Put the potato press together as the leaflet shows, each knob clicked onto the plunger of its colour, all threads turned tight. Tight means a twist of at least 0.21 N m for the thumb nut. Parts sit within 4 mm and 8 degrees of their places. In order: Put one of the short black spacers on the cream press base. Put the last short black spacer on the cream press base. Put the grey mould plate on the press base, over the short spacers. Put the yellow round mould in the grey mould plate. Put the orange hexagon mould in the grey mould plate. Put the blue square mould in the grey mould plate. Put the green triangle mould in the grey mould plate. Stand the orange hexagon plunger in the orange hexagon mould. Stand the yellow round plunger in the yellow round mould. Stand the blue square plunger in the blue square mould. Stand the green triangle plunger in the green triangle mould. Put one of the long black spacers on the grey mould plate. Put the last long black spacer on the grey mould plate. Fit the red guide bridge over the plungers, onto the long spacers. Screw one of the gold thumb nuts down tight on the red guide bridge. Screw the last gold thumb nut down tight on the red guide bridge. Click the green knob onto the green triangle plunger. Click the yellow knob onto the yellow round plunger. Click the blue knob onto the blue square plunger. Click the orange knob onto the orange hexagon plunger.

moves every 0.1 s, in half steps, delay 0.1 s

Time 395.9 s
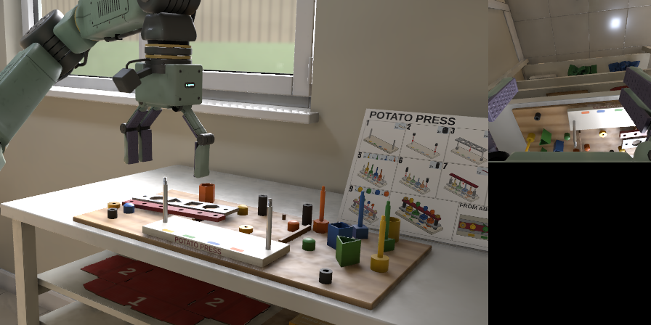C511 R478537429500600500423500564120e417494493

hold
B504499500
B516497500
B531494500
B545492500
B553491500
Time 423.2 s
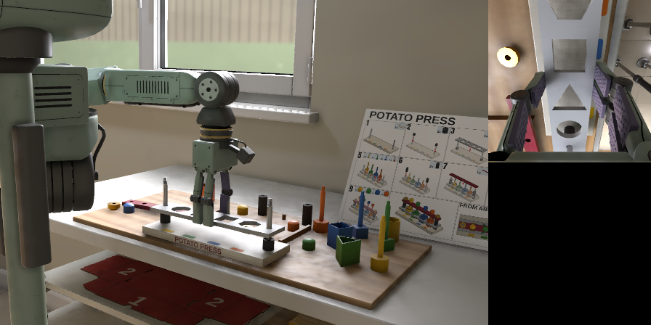C511 R490574501500600500444500417057e404518529

R500508500
hold
hold
R500502500499500499510
hold
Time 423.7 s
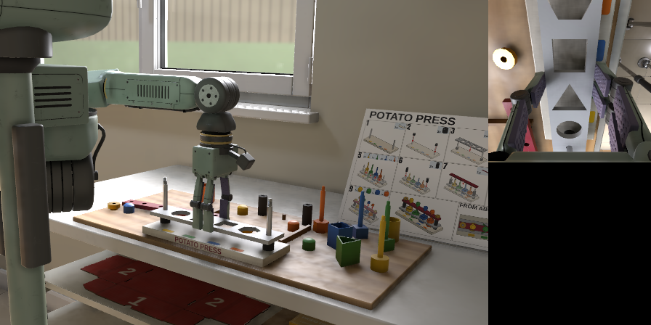C511 R490576501499600500444500417057e405518529

hold
hold
hold
hold
R503488500
R506468500501500501500
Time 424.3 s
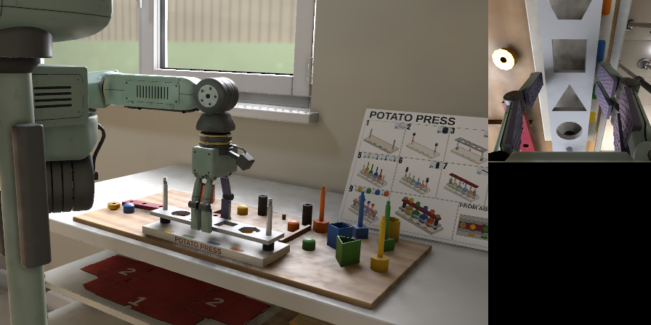C511 R490577501500600500444500417068e404519529

R521460503
R546466507
R576472513500500500487
R596476514
R605478516
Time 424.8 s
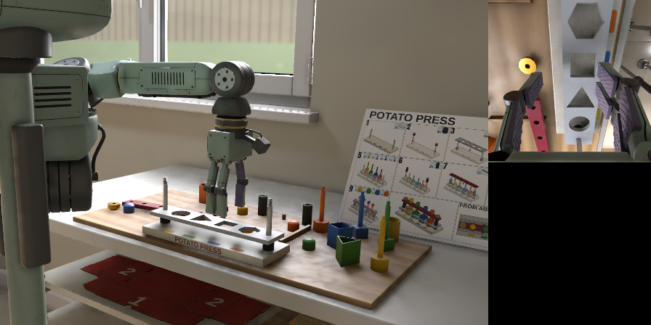C511 R502567503499600500444500417064e420513531

R610478517
R608478516
R611478516
R608480516
R608478516
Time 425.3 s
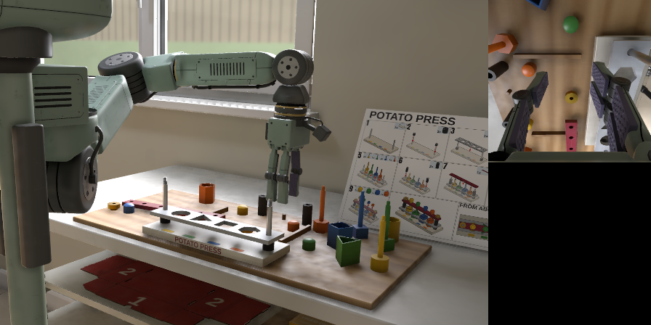C511 R531561507499600500444499417055e448510529

R610478517
R610482517
R610488517
R610492517502500496500
R605496516
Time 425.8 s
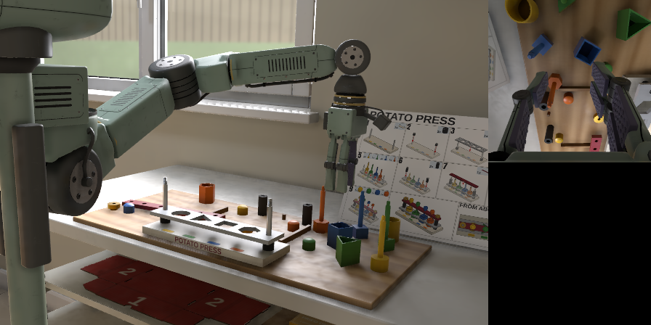C511 R561556511499600499444499417055e476512518

R598502514
R576514513
R552532510
R528548507
R514554504
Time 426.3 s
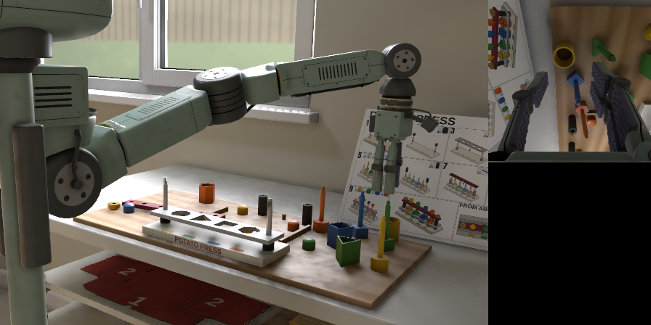C511 R580559514500600499444499417055e492517507

R504540502
R500518500
hold
R500500500
hold
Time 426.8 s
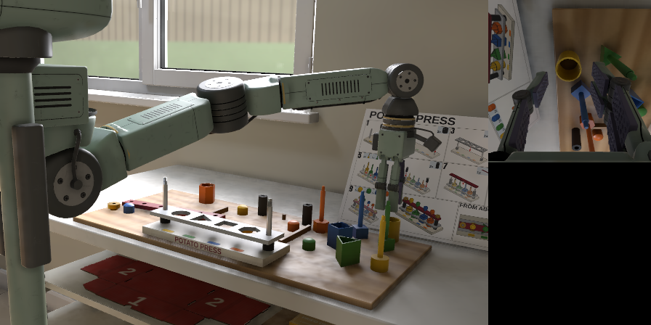C511 R582567515500600500444500417055e493520508

R501506501
R501518501
R501532501
R501538501499500501500
R503536500
R501528499
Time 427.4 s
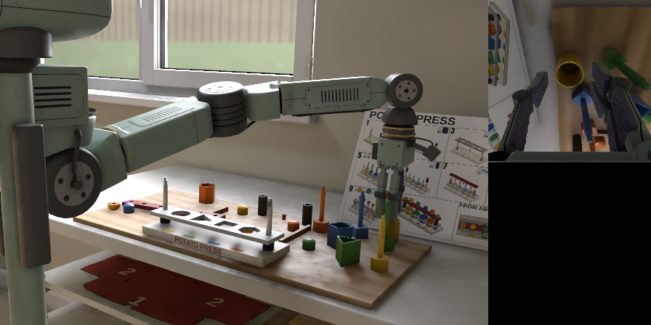C511 R582574515500600499444499417055e493524509

R499518499
hold
hold
R501498501500500500478
hold
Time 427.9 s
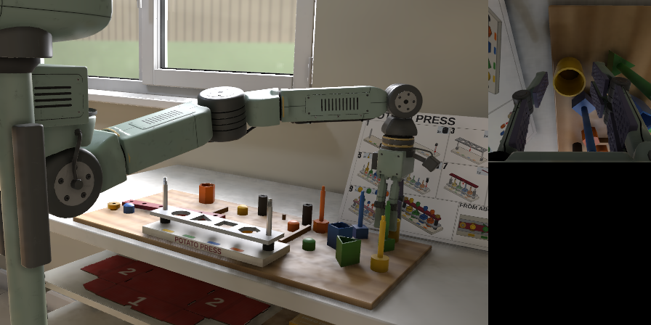C511 R582577515500600500444500417055e493525510

R500500500
hold
hold
hold
hold
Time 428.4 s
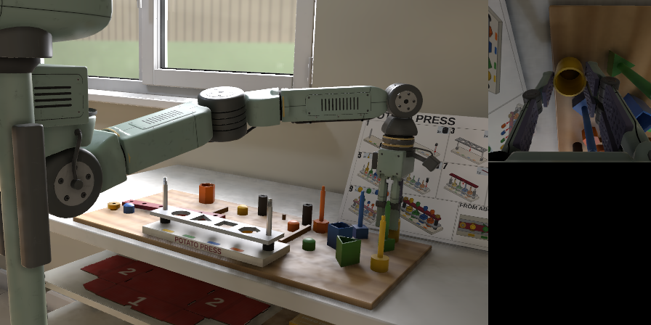C511 R582577515500600500444500417038e493525510

R500500500500500500493
R500496500500500500504
R500478500
R496452498
R486424499
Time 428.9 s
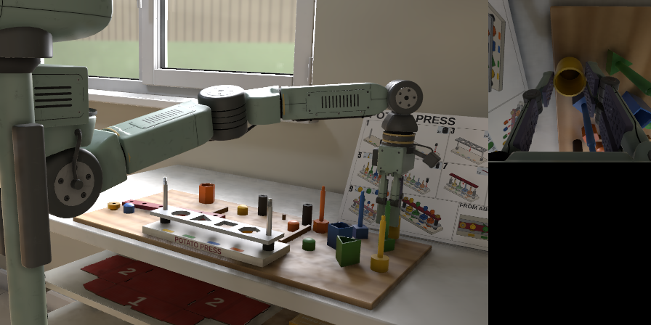C511 R582574515500600499444499417038e493524510

R476408500
R465402499
R455414500
R433438501
R414468499
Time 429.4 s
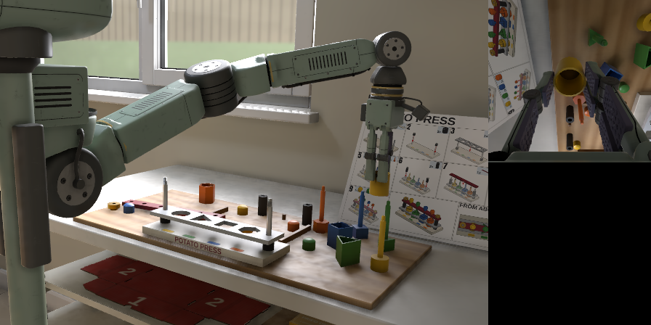C511 R573551515500600500444500417038e487513510

R398490500
R391504498
R388510498
R387512499
R387512499
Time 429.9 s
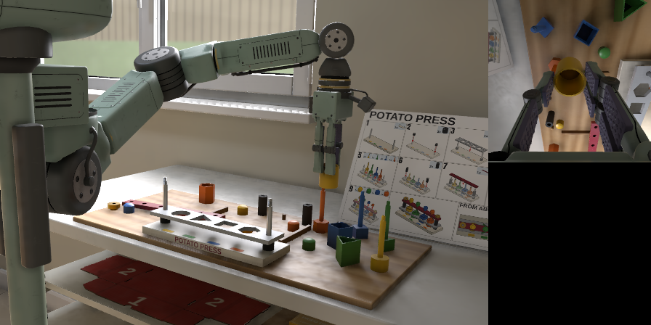C511 R545549514501600501444501417038e460507524

R388512498
R388512498
R388512498
R388512498
R388512498
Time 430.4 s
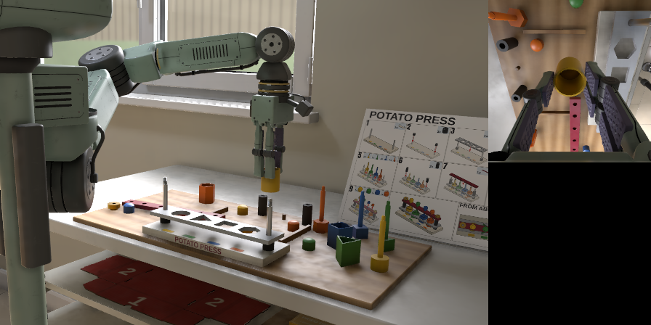C511 R515552514500600500444501417038e430507529

R388512498
R387512499
R390512499
R394514498
R409514498
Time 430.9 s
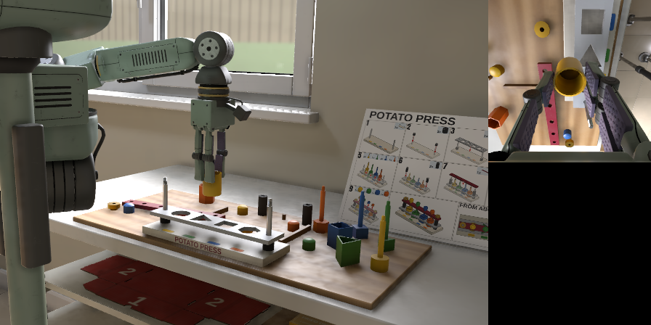C511 R485555514500600500444500417038e400513526

R429518499
R457530500
R482538500
R497526500
R500508500
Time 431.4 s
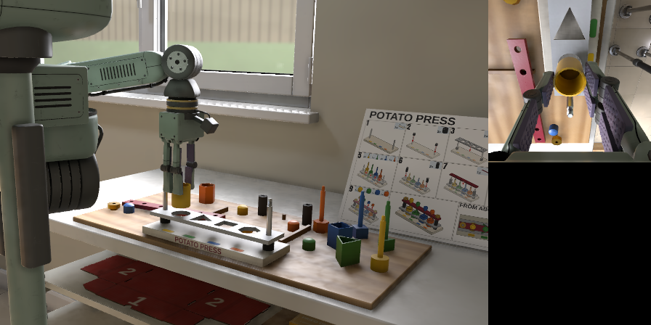C511 R472562513500600500444499417038e384521521

hold
hold
R500510500
R500518500
R500520500
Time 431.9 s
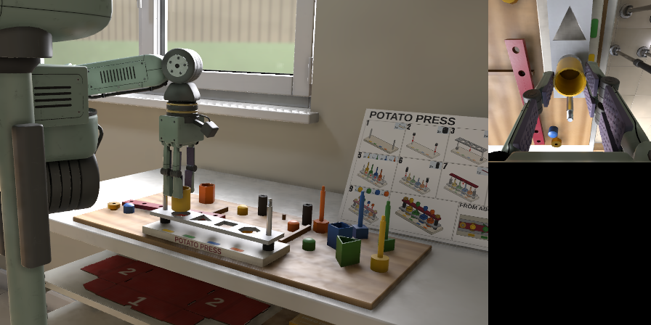C511 R472564513500600500444499417038e384522521

R501518501
R501526501
R500532500
R500528500
R500520500
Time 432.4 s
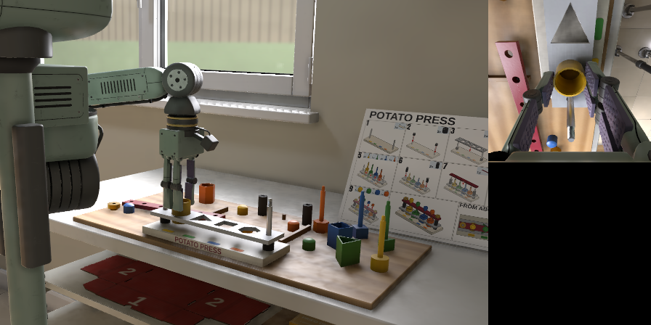C511 R472571513500600500444499417038e384525522

hold
hold
hold
R500502500500500500511
hold
hold
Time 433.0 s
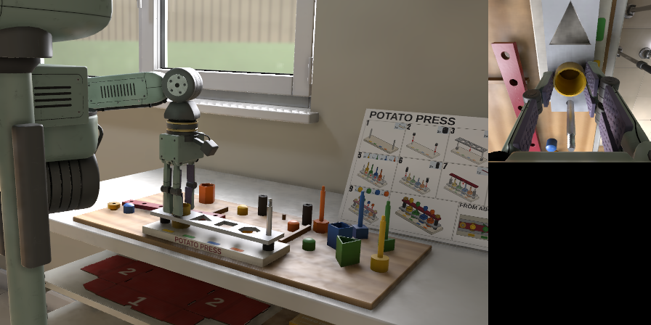C511 R472573513500600500444500417039e383526522

hold
R500486500
R500466500
R501440510
R503420521
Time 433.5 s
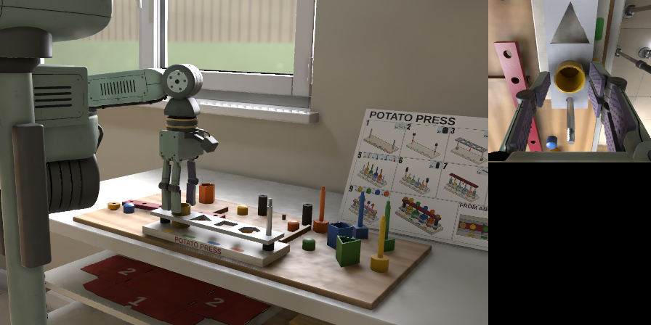C511 R472570513500600500444500417049e384525522

R505422533500502500504
R506440543
R508470563500502500500e510468493
R512494586500502500500e510468493
R513510598500504500500e517490507
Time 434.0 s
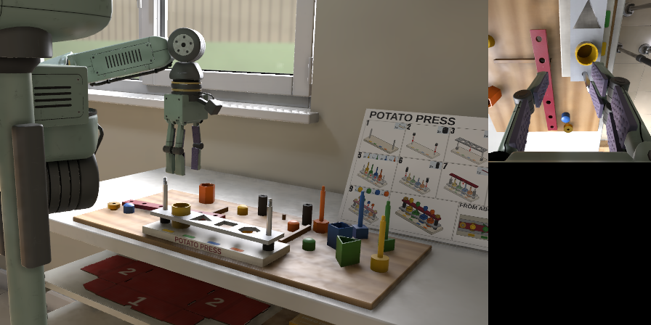C511 R474553526500600499443499418053e387515520

R514518606
R514522608503504500500
R515522610
R515522610503504500500
R514524608503504500500
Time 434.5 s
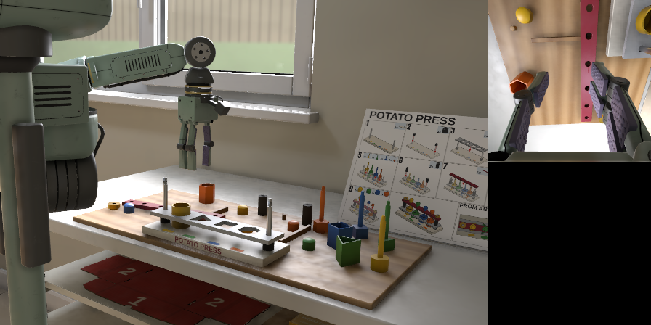C511 R477557552500600499441499419053e394518525

R511524603504504499500
R511522590
R509526564501502499500
R507536534
R502532514
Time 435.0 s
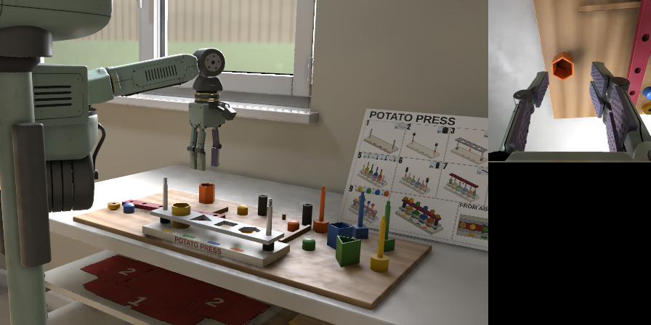C511 R480563576500600499438499421053e405522531

R501516504503500500500
R500504500
hold
hold
hold
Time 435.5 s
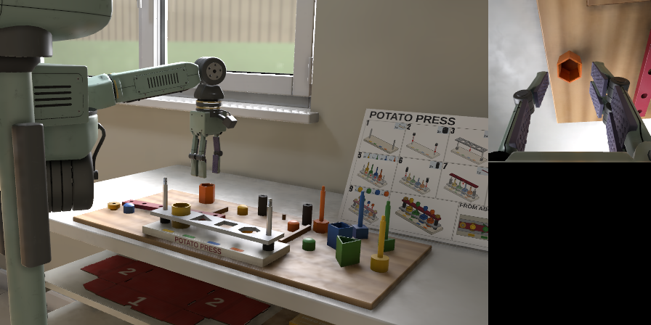C511 R481567578500600500438500421053e405524531

R500512500
R500526500
R499536501
R499538501
R500532500
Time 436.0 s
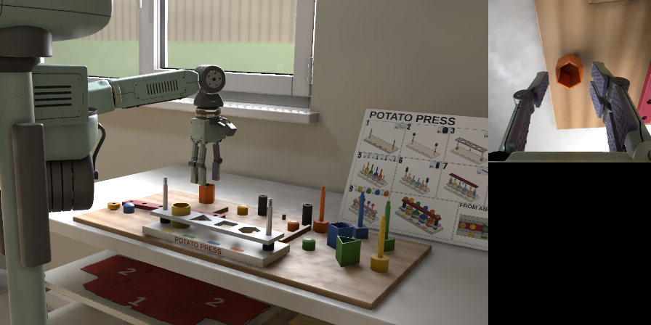C511 R481573578500600500438500421053e404527532

R501522499
R500512500
hold
R500500500
R501500499500500500478
hold
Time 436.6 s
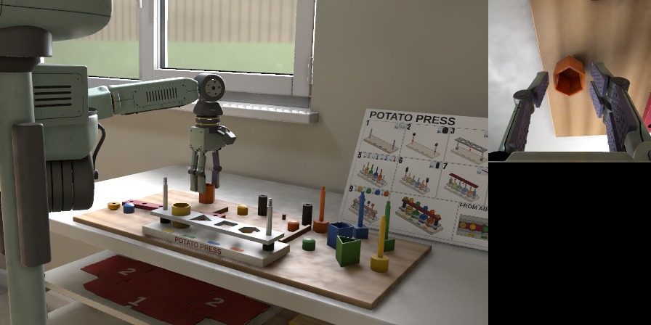C511 R481577578500600500438500421053e403529532

hold
hold
hold
hold
hold
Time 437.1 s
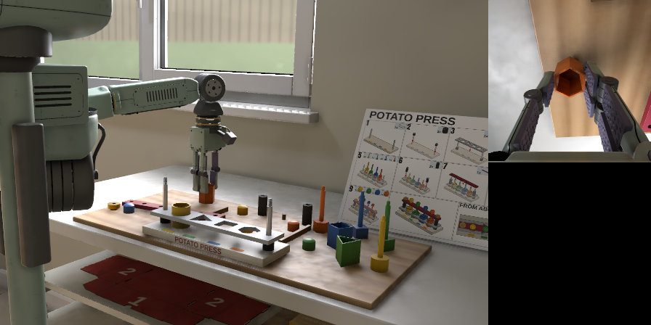C511 R481577578500600500438500421036e403529532

R500500500500500500493
R500496500500500500504
R500480497
R502464490500498500500
R510460467500494500500
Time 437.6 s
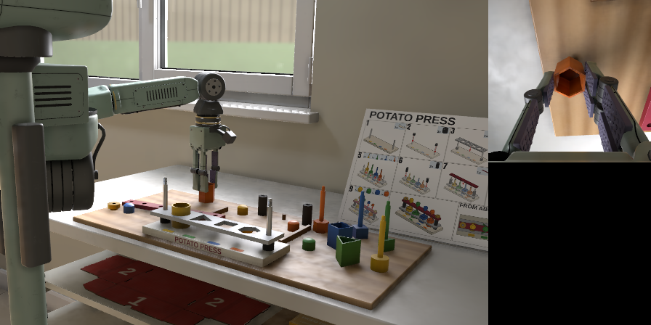C511 R481575577500600500438500421036e404527532

R519468443500490500500
R524472422499484501500
R528472408499482501500
R530474401499482501500
R530474401499480499500
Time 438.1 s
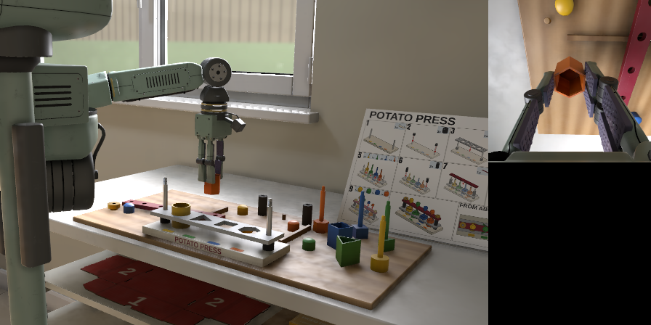C511 R486567561500600501447500415036e402522530

R531474400499480499500
R530472401497482500500
R530474401497482500500
R531474403497480500500
R532474401497480500500
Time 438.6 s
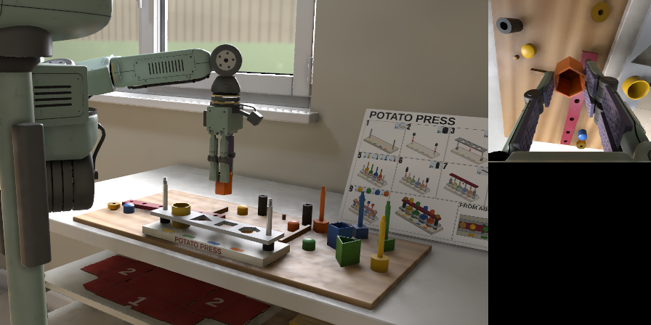C511 R494560534500600501463501407036e405514528

R531472400500480500500
R531472400500482500500e544486504
R531474400499482499500e551492506
R531476403497482500500e558494507
R529476407497482500500e562492506
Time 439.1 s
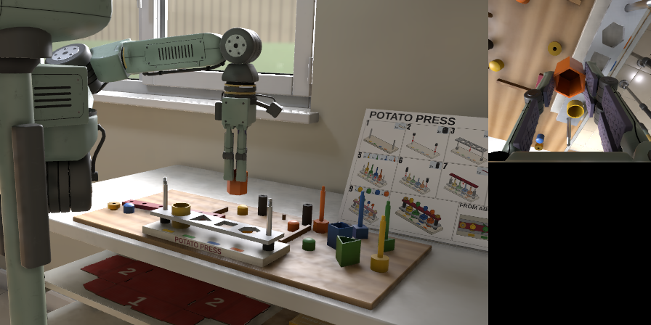C511 R502553508500600501480501402036e415507527

R524494422497484500500e551494503
R517518444500488500500e541508507
R510536467e532534517
R505548488499498499500e515540519
R501552499
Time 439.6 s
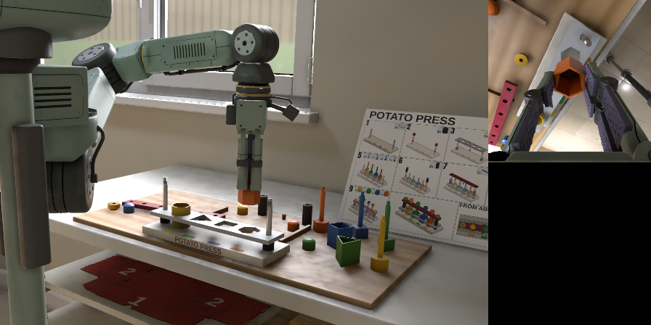C511 R508555489500600501493501400036e429510531

R500546500
R500526500
hold
hold
hold
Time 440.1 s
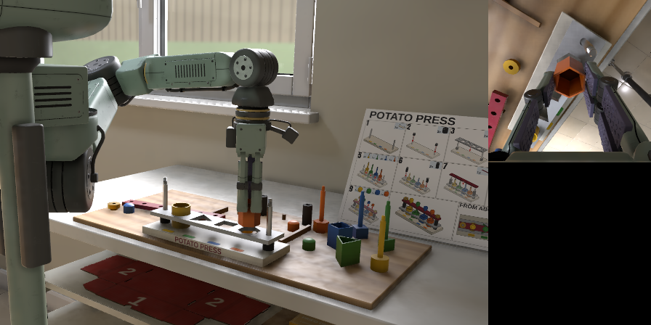C511 R508563489500600500493500400036e428513532

R501508501
R501518501500498500500
R501520501
R500518500
R500524500
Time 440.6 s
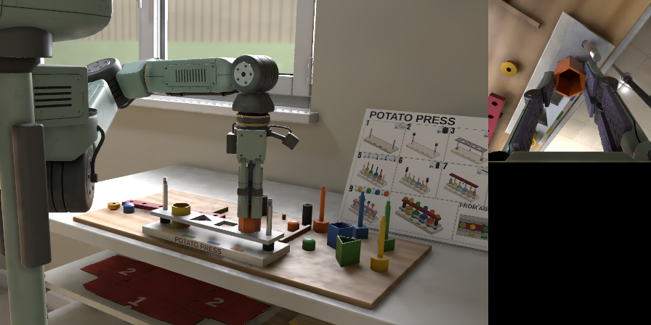C511 R508566489501600500494500400036e428514532

R500532500
R500528500
R500520500
hold
R500502500
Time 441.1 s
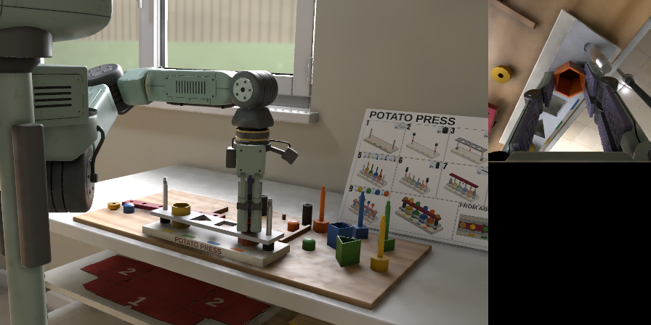C511 R508573489500600500494500400036e429517533

hold
hold
R500500500500500500511
hold
hold
hold
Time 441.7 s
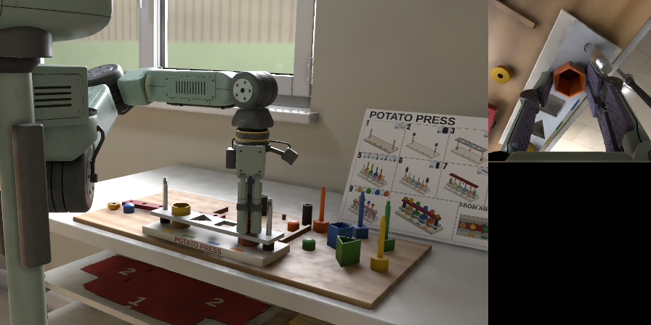C511 R508573489501600500494500400047e428517533

R500488500
R500468500
R501446501
R501424501500502500500
R514422504500510500500
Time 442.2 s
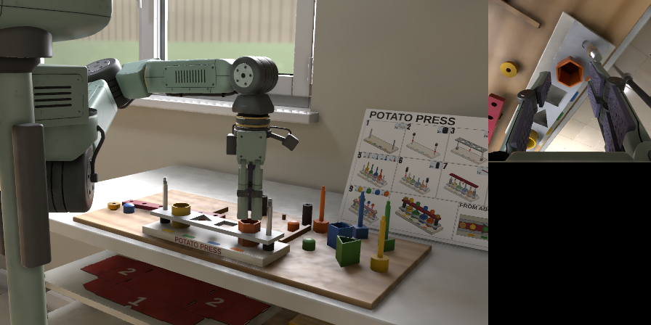C511 R508564490501600500494500400047e428514532

R531440507500520500500
R556464514500536500504
R581488522501550501500
R595506525501560501500
R598520525500562500500
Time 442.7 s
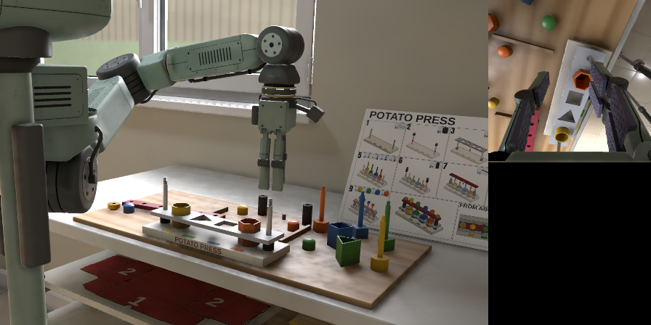C511 R524553494500600500458500409051e444513531

R599528527500564500500
R601532525501564499500
R591534524501558499500
R578534521501550499500e556512482
R557534516502538496500e535498485
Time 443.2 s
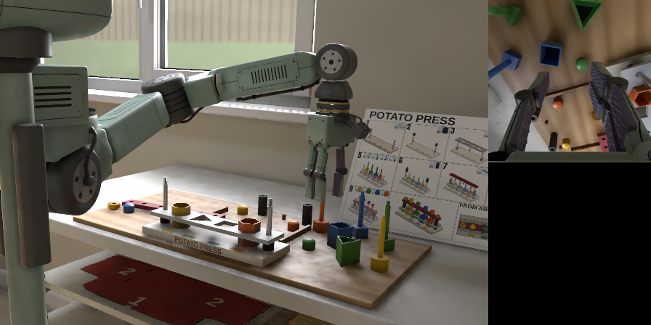C511 R547560500499600499419498441051e463520528

R529536509502520496500
R512532505501508499500
R504518502
hold
hold
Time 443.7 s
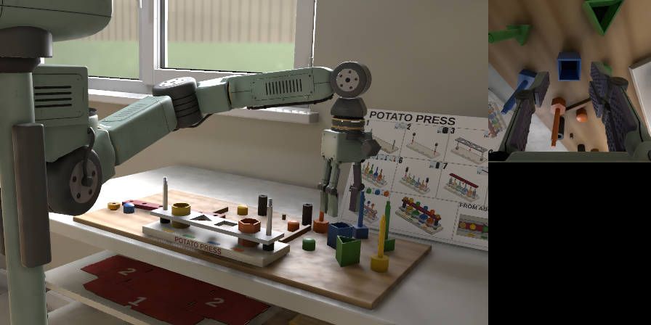C511 R553567501499600500412499453051e468522526

hold
R500512500
R500526500500500497500
R500536500
R500536500
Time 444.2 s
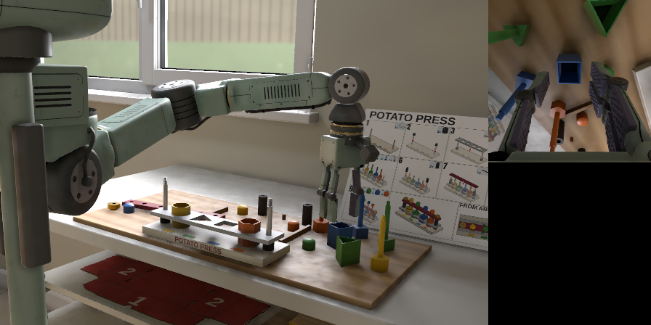C511 R553572502501600500412501453051e467524527

R500532500
R500524500
R500512500
hold
hold
